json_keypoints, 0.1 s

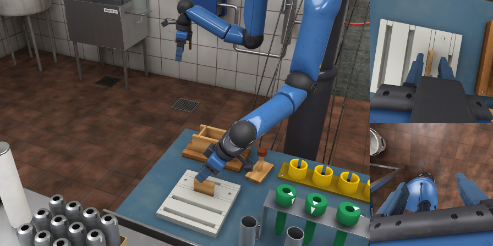R 331 -421 204, 11 -8 -99, -41 -91 3, 94. L 492 308 100, 38 -37 -85, -70 -72 0, 32. Base. Camera 840 1169 891, -27 -80 -54, -95 32 -1
{"right": {"points": [318.0, -411.0, 323.0, 354.2, -369.1, 202.2, 307.9, -473.2, 206.0]}, "left": {"points": [446.6, 352.3, 201.7, 473.9, 289.6, 99.7, 510.2, 327.1, 99.7]}, "base": [0.0, 0.0, 0.000]}

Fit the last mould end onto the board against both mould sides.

{"right": {"points": [317.9, -411.2, 322.9, 354.2, -369.3, 202.2, 307.8, -473.4, 206.0]}, "left": {"points": [446.6, 352.3, 185.4, 473.8, 289.4, 83.4, 510.5, 327.3, 83.5]}}
